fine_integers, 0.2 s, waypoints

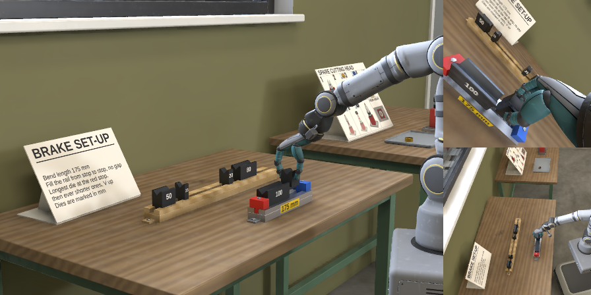R 437 -135 944, 0 0 -100, 93 -36 0, 27, tips 13 18 105, 19 57 106, 4 58 105. Base. Camera 158 1528 1358, 26 -94 -20, -96 -26 0
43687,-13496,94368,25940,17709,3,2675,1262,1803,10464,1867,5689,10581,355,5788,10530,0,0,0

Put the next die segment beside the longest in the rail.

43692,-13464,93666,25952,17728,-18,1194,1464,3823,9945,1757,4266,10164,363,5153,10324,26,12,0
